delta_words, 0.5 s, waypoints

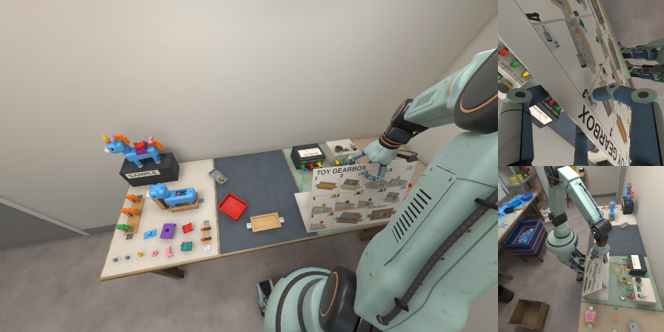R 441 516 386, 0 100 1, -79 0 -61, 39, tips 0 -28 133, 23 14 133, -24 14 132. Base. Camera 748, 0 78 62, 100 0 0

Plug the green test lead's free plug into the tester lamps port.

R right 9 up 54 away 19 open 1t500501501i500500500 B500500500
